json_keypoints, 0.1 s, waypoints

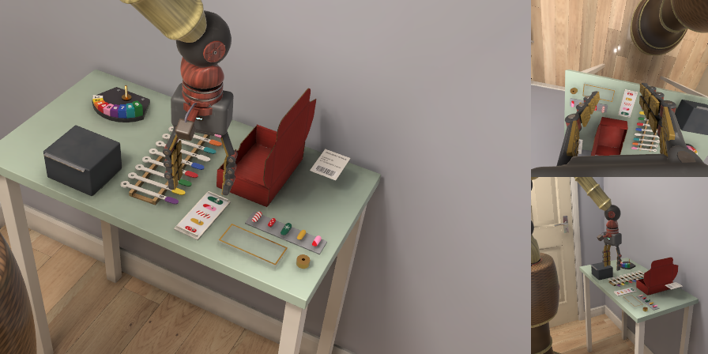R 467 -232 221, -1 -1 -100, -38 92 -1, 79. Camera -262 -800 1043, 65 39 -66, 57 -82 8
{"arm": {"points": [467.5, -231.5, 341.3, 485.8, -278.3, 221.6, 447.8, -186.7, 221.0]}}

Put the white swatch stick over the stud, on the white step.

{"arm": {"points": [510.3, -185.1, 318.5, 530.2, -208.0, 198.7, 492.1, -162.7, 198.4]}}
